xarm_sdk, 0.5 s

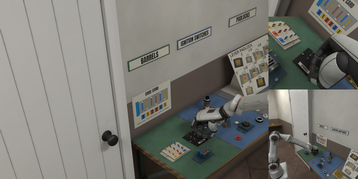R 637 54 22, 15 8 -98, 85 49 17, 0, tips 24 57 154, 27 75 157, 9 62 97, -14 58 86, -31 57 78. Base. Camera -526 939 1144, 79 -36 -49, -45 -89 -8
arm.set_servo_cartesian([636.6, 54.5, 21.5, 170.1, 0.3, 120.0])
arm.set_gripper_position(0)
arm.move_thumb(24.3, 56.9, 154.3)
arm.move_index(26.7, 74.7, 156.9)
arm.move_middle(9.3, 62.1, 97.1)
arm.move_ring(-13.7, 58.1, 86.5)
arm.move_little(-30.7, 57.3, 77.9)
base.move(0.0, 0.0, 0.0)

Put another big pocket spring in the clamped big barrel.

arm.set_servo_cartesian([637.4, 53.2, 44.9, 170.1, 0.2, 120.0])
arm.move_thumb(24.4, 59.1, 153.4)
arm.move_index(27.8, 72.9, 155.4)
arm.move_middle(9.2, 62.1, 96.9)
arm.move_ring(-13.9, 58.4, 86.9)
arm.move_little(-30.3, 57.2, 77.7)
base.move(0.1, -0.1, 0.0)
